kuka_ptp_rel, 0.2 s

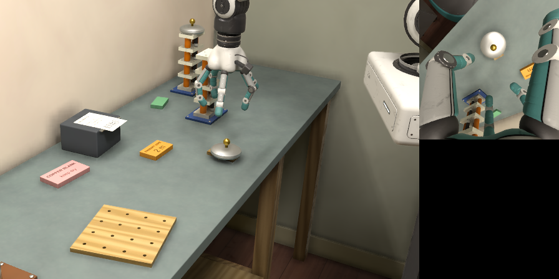R joints 31 35 113 0 33 -8, 475 -248 141, 0 0 -100, 92 -39 0, 93, tips 0 -55 147, 113 -37 129, 32 44 147, -32 44 147, -113 -37 129. Torso joints 778. Camera 437 1116 673, 5 -90 -43, -100 -8 5

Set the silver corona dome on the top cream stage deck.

PTP_REL {A1 -2.45, A2 2.53, A3 2.74, A4 0.04, A5 -5.28, A6 2.42}
GRIP(93.6)
